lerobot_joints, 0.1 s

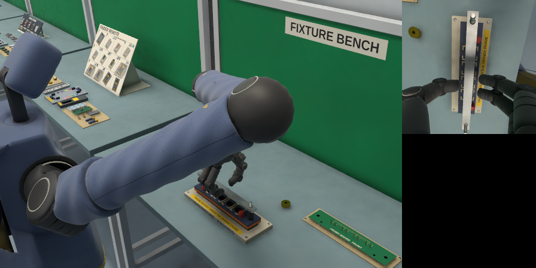R joints 135 42 -120 133 -69 24 -10, 558 -198 92, 0 0 -100, -99 -13 0, 34, tips 0 -29 158, 15 27 160, -15 28 160. Torso joints 465. Base. Camera -38 -1177 927, 41 77 -49, 87 -50 -5
{"j1.pos": 134.6, "j2.pos": 41.6, "j3.pos": -120.2, "j4.pos": 132.9, "j5.pos": -69.4, "j6.pos": 24.4, "j7.pos": -10.3, "grip.pos": 22, "thumb_x.pos": 0.0, "thumb_y.pos": -29.0, "thumb_z.pos": 158.3, "index_x.pos": 15.2, "index_y.pos": 27.3, "index_z.pos": 160.5, "middle_x.pos": -15.2, "middle_y.pos": 27.6, "middle_z.pos": 160.3, "t1.pos": 465.0, "forward.pos": 0.0, "left.pos": 0.0, "turn_left.pos": 0.0}

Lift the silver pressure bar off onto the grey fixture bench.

{"j1.pos": 133.2, "j2.pos": 41.6, "j3.pos": -120.5, "j4.pos": 133.2, "j5.pos": -69.0, "j6.pos": 22.7, "j7.pos": -10.0, "grip.pos": 22, "thumb_x.pos": 0.0, "thumb_y.pos": -29.9, "thumb_z.pos": 158.4, "index_x.pos": 15.2, "index_y.pos": 27.2, "index_z.pos": 160.5, "middle_x.pos": -15.2, "middle_y.pos": 28.2, "middle_z.pos": 160.5, "t1.pos": 465.0, "forward.pos": 0.0, "left.pos": 0.0, "turn_left.pos": 0.0}
